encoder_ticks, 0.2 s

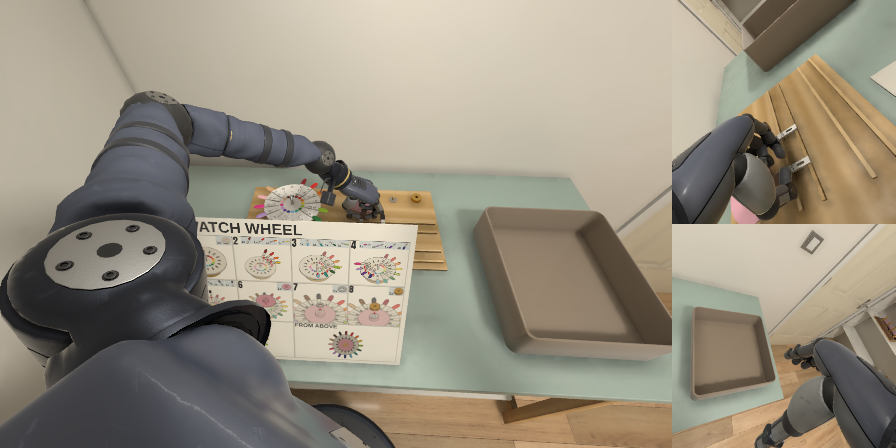R joints 103 52 -70 122 78 -98 67, 475 -183 417, 0 0 -100, 100 0 0, 96, tips 15 -12 123, 21 106 124, 4 106 125, -13 107 122, -28 104 102. L joints 72 65 -105 86 117 -27 -49, 529 342 32, 1 -2 -100, -68 73 -2, 3, tips 17 -33 107, 18 -61 108, 7 -43 74, -10 -40 66, -22 -39 59. Torso joints 719. Base. Head 43 51. Camera 106 51 645, 46 42 -78, 68 -74 0
3219,2635,1252,3432,2933,929,2806,96,15,-12,123,21,106,124,4,106,125,-13,107,122,-28,104,102,2869,2793,857,3027,3382,1739,1488,3,17,-33,107,18,-61,108,7,-43,74,-10,-40,66,-22,-39,59,719,0,0,2048,2532,2633

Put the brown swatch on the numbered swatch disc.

3219,2635,1252,3432,2933,930,2806,96,15,-12,123,21,106,124,4,106,125,-13,107,122,-28,104,102,2867,2793,857,3027,3381,1742,1489,4,17,-34,107,18,-60,108,7,-43,74,-10,-40,66,-21,-39,59,720,0,0,2048,2531,2632
